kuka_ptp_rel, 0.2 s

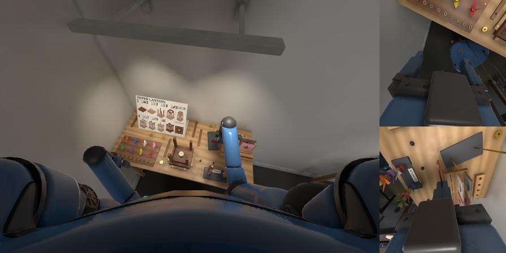R joints -2 6 101 -1 -106 -75, 471 -203 194, 2 -1 -100, 97 -22 2, 3. L joints 40 -13 131 0 -112 -40, 292 396 254, 9 8 -99, 0 -100 -8, 94. Torso joints 839. Base. Camera 100 0 965, 54 0 -84, 0 -100 0

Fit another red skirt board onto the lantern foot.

R: PTP_REL {A1 -6.06, A2 2.13, A3 1.16, A4 0.06, A5 -3.70, A6 6.11}
R: GRIP(0.0)
